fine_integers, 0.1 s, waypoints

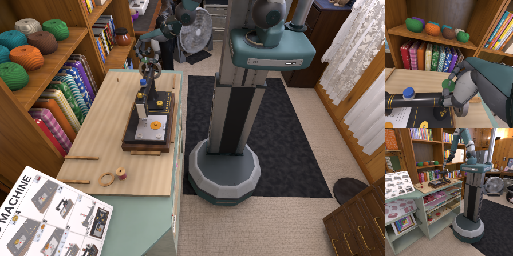R 131 -455 1143, 38 -27 -89, -44 -89 8, 18, tips 16 23 106, 18 66 108, 6 44 68. Base. Camera 883 -262 1606, -66 0 -75, -2 100 2
13057,-45453,114298,28161,-6350,6566,1758,1623,2272,10626,1770,6637,10824,618,4422,6754,0,0,0

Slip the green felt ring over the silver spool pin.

13028,-45482,113770,28203,-6457,6561,1467,1585,2374,10558,1750,6294,10715,620,4422,6766,51,0,9
